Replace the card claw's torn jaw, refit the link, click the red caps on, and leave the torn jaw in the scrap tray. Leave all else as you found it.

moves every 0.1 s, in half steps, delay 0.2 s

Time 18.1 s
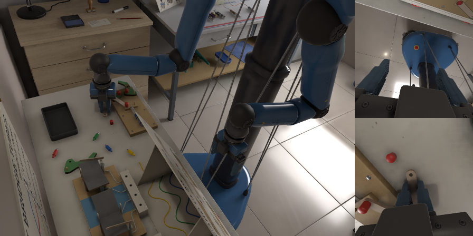C546 R446712454500600500401500486017e519661486 L563699389500600500442500582094e634652422

R500502500500500500500
hold
hold
hold
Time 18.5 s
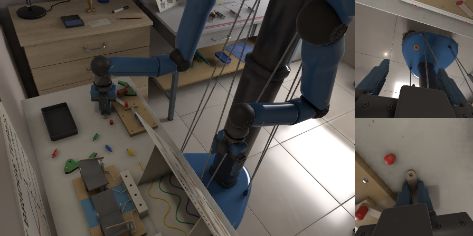C546 R446714454500600500401500486026e519661486 L563699389500600500442500582094e634652422

hold
hold
R500496500
R500490500
R500482500
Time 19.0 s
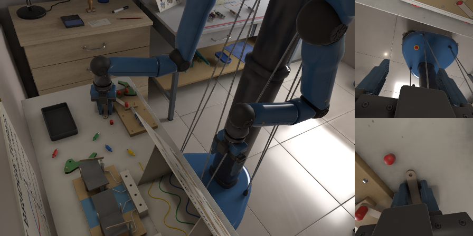C546 R446713454500600500401500486029e519661486 L563699389500600500442500582094e634652422

R500474500
R500460500
R503446505500500500497
R512446518
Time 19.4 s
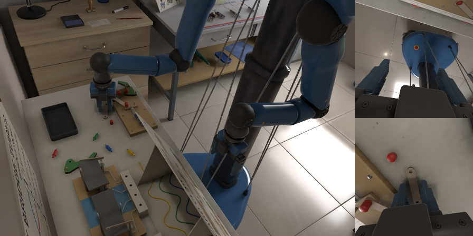C546 R446707454500600500401500486029e519661486 L562699389500600500442500582094e634652422

R526454536
R540474560
R552492578
R559500584
